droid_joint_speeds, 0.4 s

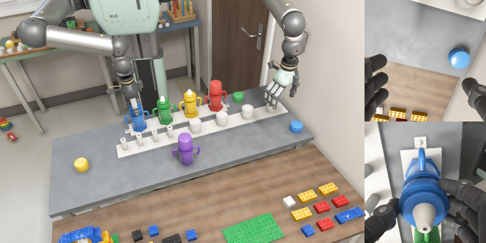R joints 92 11 -110 113 -70 -4 -5, 373 -1 132, -4 2 -100, -96 -28 3, 50, tips 0 -36 145, 23 23 145, 0 32 146, -23 23 146. L joints 110 72 -123 72 -79 10 24, 476 616 202, -1 -1 -100, -42 91 0, 89, tips 0 54 145, 23 -53 147, 0 -52 146, -23 -53 146. Torso joints 822. Base. Camera 1355 237 933, -73 -2 -68, 4 100 -7

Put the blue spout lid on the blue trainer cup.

[0.02, 0.07, 0.07, 0.11, -0.01, -0.05, 2.20, 0.72, 0.000, 0.000, 0.000, 0.000, 0.000, 0.000, 0.000, 0.000, 0.000, 0.000, 0.000, 0.000, -0.69, -0.21, 0.06, -0.81, 0.43, 0.33, 1.68, 0.29, 0.000, 0.000, 0.000, 0.000, 0.000, 0.000, 0.000, 0.000, 0.000, 0.000, 0.000, 0.000, -0.030, 0.000, 0.000, 0.000]
